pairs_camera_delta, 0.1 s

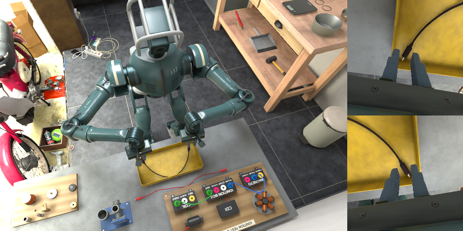R -158 212 1023, 0 61 79, -92 30 -23, 21. L 91 145 1067, 4 60 80, -97 21 -10, 21. Base. Camera 1050, 1 -52 -86

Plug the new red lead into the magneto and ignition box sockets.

R: position x=+1 y=+9 z=-11 rotation rx=+2.3 ry=-6.9 rz=-4.1 grip=+3 | L: position x=+14 y=+6 z=-9 rotation rx=+4.0 ry=+5.3 rz=+5.2 grip=+3 | base forward=+0 left=+0 turn_left=+0.0
